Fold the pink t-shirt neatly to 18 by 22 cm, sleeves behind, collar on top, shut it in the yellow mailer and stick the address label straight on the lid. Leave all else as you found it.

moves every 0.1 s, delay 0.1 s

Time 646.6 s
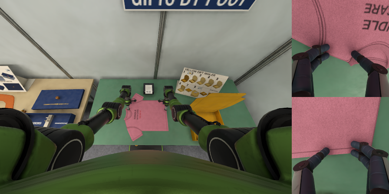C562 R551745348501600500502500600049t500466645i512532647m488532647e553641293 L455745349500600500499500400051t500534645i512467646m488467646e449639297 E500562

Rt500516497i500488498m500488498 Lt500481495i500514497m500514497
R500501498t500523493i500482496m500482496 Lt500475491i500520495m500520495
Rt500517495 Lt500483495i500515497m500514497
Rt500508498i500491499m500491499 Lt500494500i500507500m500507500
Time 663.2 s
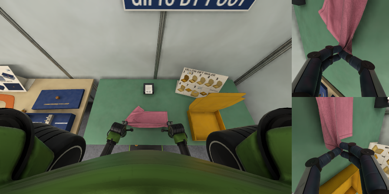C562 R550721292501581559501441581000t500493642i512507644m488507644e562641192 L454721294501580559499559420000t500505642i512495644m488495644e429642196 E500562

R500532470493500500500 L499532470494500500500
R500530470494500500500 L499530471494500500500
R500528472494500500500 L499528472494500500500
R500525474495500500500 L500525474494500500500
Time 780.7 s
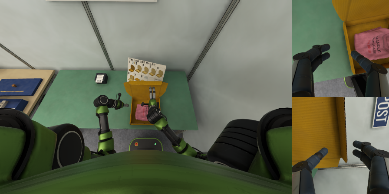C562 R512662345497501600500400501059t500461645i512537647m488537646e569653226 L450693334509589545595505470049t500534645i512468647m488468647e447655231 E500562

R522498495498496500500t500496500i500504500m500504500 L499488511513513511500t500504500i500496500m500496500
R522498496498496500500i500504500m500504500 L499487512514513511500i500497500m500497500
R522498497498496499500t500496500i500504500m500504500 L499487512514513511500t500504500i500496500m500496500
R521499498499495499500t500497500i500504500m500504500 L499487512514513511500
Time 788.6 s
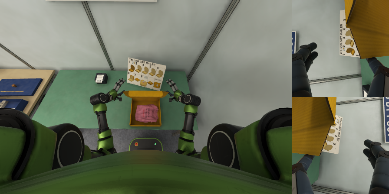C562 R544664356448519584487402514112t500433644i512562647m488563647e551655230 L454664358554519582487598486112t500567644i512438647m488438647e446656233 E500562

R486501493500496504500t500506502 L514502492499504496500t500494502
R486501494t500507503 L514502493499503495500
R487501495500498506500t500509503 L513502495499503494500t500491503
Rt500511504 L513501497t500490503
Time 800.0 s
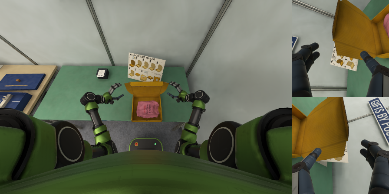C562 R549667354428515567506404529095t500444647i512557648m488555647e554656243 L448667350574515566506595471097t500557646i512443647m488443647e444656242 E500562

R510513522487503519500t500501499i500498499m500498500 L491514513487497481500t500495500i500504500m500504500
R509513519487503519500i500501499 L493513512487497481500t500502499i500500499m500500499
R508512517487503518500t500506500i500496500m500494500 L493513512487497481500t500496500i500503500m500503500
R507512515487503518500t500502500i500497500m500497500 L495512512487497481500t500488500i500509500m500509500
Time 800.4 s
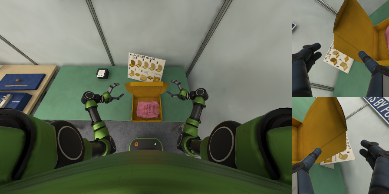C562 R552671361427510568527413541091t500446646i512555647m488553647e559655252 L445671354574509566526587458089t500553646i512447647m488447647e441656248 E500562

R506511514487503519500t500504500i500496500m500497500 L496511512487497482500t500500499i500500499m500501500
R506511513487503519500t500513499i500489500m500490500 L498510512487497482500t500494500i500505500m500506500
R505510511487503519500t500503500i500496500m500497500 L499509511486497482500t500502500i500499500m500499500
R505509509487503519500t500502500i500498500m500498500 L500509511486497481500i500503500m500502500
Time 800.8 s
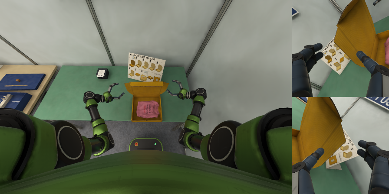C562 R554675365428505569544427551074t500455646i512547647m488545647e563654258 L444675358573504568544574448077t500546646i512451647m488453647e438655253 E500562

R504508507487502519500i500499500m500500499 L500508511486497481500t500500499i500503500m500502500
R503507506487502519500m500499500 L501508511487497481500t500495500m500503500
R502506505487502518500t500502500i500496500m500497500 L502507511487497481500t500498500i500503500
R502506504487503518500t500505500m500496500 L503506511487496481500t500495500i500504500m500503500
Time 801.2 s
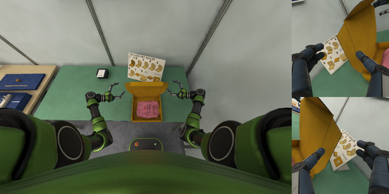C562 R556678368429500571559445559074t500454646i512546647m488545646e565653263 L444678362572500570559555440073t500544646i512454647m488455647e435654258 E500562

R502505503487503519500t500503500 L503505510487496481500t500489499i500509500m500509500
R501504502487503519500t500504500i500496500m500496500 L503504510487496482500t500498500i500501500m500501500
R501504501487503519500t500511498i500490499m500491499 L504503510487497482500t500492499i500507499m500507499
R500503500487503519500t500501500i500499500m500499500 L505503510487497481500t500502500i500501500m500501500
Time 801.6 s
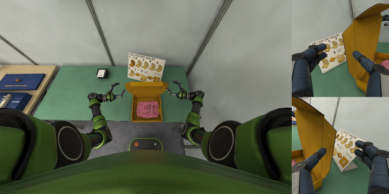C562 R556679369432496573570467563065t500459646i512541647m488540646e567652266 L445679366568496573570533436062t500538645i512459647m488459647e433654262 E500562

R500502500487502518500t500508499i500494500m500493500 L506502511487498482500t500499500i500504500m500504500
R497500500489500515500t500499500i500498500m500499500 L508501510489500485500t500498500m500502500
R493500500492497511500t500503500i500496500m500497500 L510500508492502490500t500492499i500505499m500505499
R486500499495495506500t500502500m500498500 L516499505495505494500t500499500i500501500m500501500
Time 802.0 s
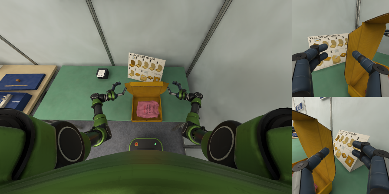C562 R556680370434493575575489565053t500465645i512536647m488535646e568651268 L447680369566493575575511435055t500536645i512463646m488463647e432653265 E500562

R480500499498493503500t500508499i500495499m500495499 L520499502498507498500t500492499i500507499m500507499
R478499499499493501500t500502500i500498500m500499500 L522499499499507499500t500500501i500503501m500503501
R479498499500494500500t500507499i500493499m500494499 L520499498500506500500t500496500i500503500m500503500
R484499499500495499500t500498501i500499501m500499501 L516499498500505500500t500502501i500501501
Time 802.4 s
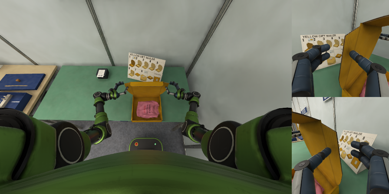C562 R550680370430493571571494570046t500470645i512532646m488532646e568651270 L453680370571493571571506430045t500531645i512468646m488468646e432652268 E500562

R488499499 L511499498i500501500m500501500
hold
R497499499500499500500
hold
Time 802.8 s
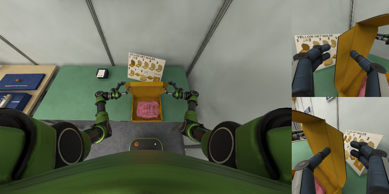C562 R546680370427494568569493573046t500468646i512531647m488531647e567651271 L457680370573493568568506427046t500532646i512469646m488469646e433652269 E500562

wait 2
Rt500502499i500498499m500498499 Lt500498500i500501500m500501500
Rt500509498i500493498m500493499 Lt500491498i500506499m500506499
Rt500503500i500497500m500498500 Lt500497499i500502500m500502500
Rt500508498i500493499m500493499 Lt500491498i500508499m500508499
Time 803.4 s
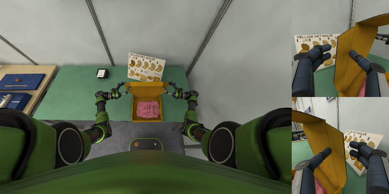C562 R546680370427493568568493573038t500473644i512528646m488527646e567650271 L457680370573493568568506427038t500527645i512472646m488472646e433652269 E500562

Rt500499501i500501501m500500501 Lt500501501i500500501m500500501
R499499499t500506499i500496499m500495499 Lt500494499i500505499m500505499
Rt500498501i500501500m500501500 L501499499t500502501i500499500m500499500
Rt500504499i500496499m500496499 Lt500502501i500501500m500500501
Rt500500501i500498501m500498501 Lt500501501m500500501
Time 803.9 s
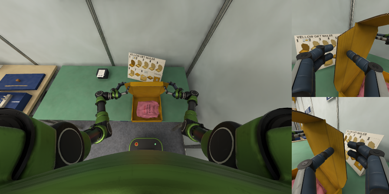C562 R546680370427494568568493573031t500476644i512525646m488524646e567651271 L457680370573493568568506427031t500524645i512475646m488475646e433652269 E500562

Rt500504500i500497500m500497500 Lt500492498i500506499m500506499
Rt500512497i500491498m500491498 Lt500498499i500501500m500502499
Rt500502500i500498500m500498500 Lt500491498i500507499m500508498
R499499498t500506498i500494499m500494499 Lt500500502i500501501m500502501
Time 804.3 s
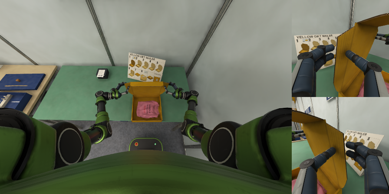C562 R546680370427493568568493573018t500484643i512519645m488518645e567651271 L457680370573493568568506427026t500521644i512478646m488478646e433652269 E500562

Rt500497502i500502501m500502501 L501499499t500498500i500502500m500502500
Rt500505499i500496499m500496499 Lt500490497i500508498m500508498
Rt500496502i500502501m500502501 Lt500501501i500501501m500500501
Ri500501501 Li500499501
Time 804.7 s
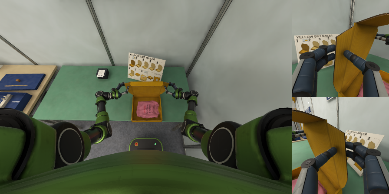C562 R546680370427494568568493573015t500485644i512517645m488516645e567651271 L457680370573493568568506427013t500514643i512484645m488484645e433652269 E500562

Rt500498501m500502501 Lt500504502i500498501m500498501
Rt500507498i500496499m500496499 Lt500496499i500502499m500503499
Rt500501500i500499500m500499500 Lt500499500i500502500m500502500
Rt500507497i500493498m500494498 Lt500497499i500503500m500503500
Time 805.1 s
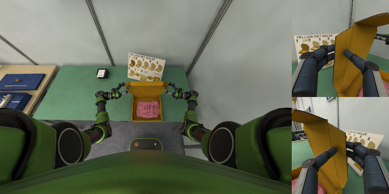C562 R546680370427494568568493573014t500485644i512517646m488516646e567651271 L457680370573493568568506427016t500516645i512483646m488483646e433652269 E500562

Rt500497502i500499501m500500501 Lt500501501i500501501m500500501
Rt500503500i500498500m500498500
Rt500508497i500494498m500494498 L500500498t500499500i500501500m500501500
R499500498t500518492i500487495m500486495 L500500497t500492497i500506498m500507498
R499500497t500514494i500489496m500488496 L500500496t500495500i500505500m500506500
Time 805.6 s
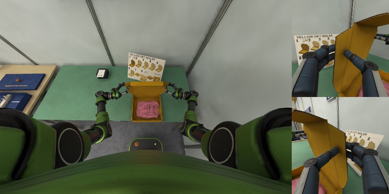C562 R546680370427493568568493573004t500491643i512512645m488512645e567651271 L457680370573493568568506427014t500516645i512485647m488485647e433652269 E500562

R500500496t500514493i500487495m500487495
R500500496 L500499496t500501502i500498501m500498501
R500500496t500514493i500487494m500486494 L501499496t500494497i500505497m500506497
L501500496t500486492i500512494m500513494
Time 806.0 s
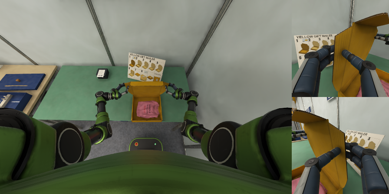C562 R546680369427493568568493573000t500493642i512510644m488510645e567651270 L457680369573493568568507427007t500511645i512487647m488487647e434652269 E500562

R499500496i500487495 L501500496t500481488i500517492m500518491
R499500496500501500500 L500500496t500483491i500514494m500516493
R499500494500503500500 L500500495501498500500i500514494
R498500493500505501500 L501500493501496500500i500514494
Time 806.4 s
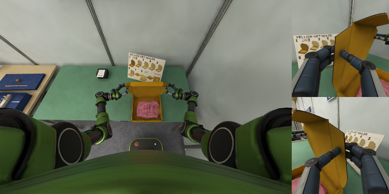C562 R546680368427493568568493573000t500493642i512509645m488510645e566651269 L457680368573493568568507427000t500507642i512491645m488490645e434652268 E500562

R497500491501507501500 L502500491501493500500
R496501490501508501500 L503500490501492499500
R496501490501509501500 L504501490501491499500
R495501490501509501500 L505500490501490499500t500485493m500516493
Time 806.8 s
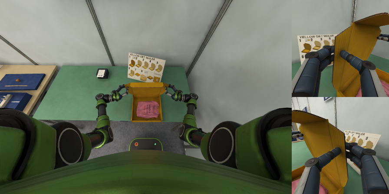C562 R545680366432492573573493568000t500493642i512510645m488510645e564653264 L458680366569493572573507432000t500507642i512490645m488490646e436653263 E500562

R494500491500510501500 L506500491500490499500
R493500491500510501500t500513494i500486494m500484493 L507500492500490499500
R493500491500510501500 L508500492500490498500t500487493i500516493m500518491
R493500492501509501500 L508500493501491498500
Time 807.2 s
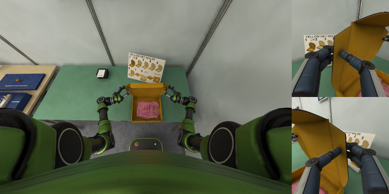C562 R545681364440492579580493560000t500495641i512510645m488511645e560655257 L458681364561492579579507440000t500505642i512489646m488489646e439655255 E500562

R493501493500508501500t500511495i500484492m500483492 L507501493500492499500
R493500495500506501500 L506500495500494499500t500489495i500517492m500519491
hold
Rt500509496m500482492 L505500498
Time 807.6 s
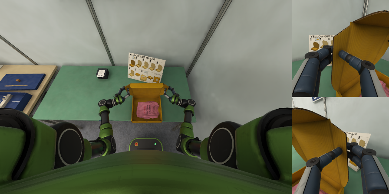C562 R544681363447491584584494553000t500496641i512511645m488512645e558656250 L459681363554491584584506447000t500504641i512489646m488489646e441656249 E500562

Lt500491496i500518492m500520490
hold
hold
L504500499500500500500
R496500499500500500500 L505500499
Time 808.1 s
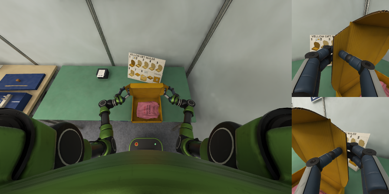C562 R544681363448491585585494552000t500496641i512511645m488512645e557656249 L459681363553491584585506448000t500504641i512490646m488489646e442656248 E500562

R495500498500501500500 L505500498500499500500
R494500497500502500500t500508497i500483492m500482491 L506500498500498500500
R493500497500503501500 L508500498500496499500
R492500496500504501500 L509500497500495499500
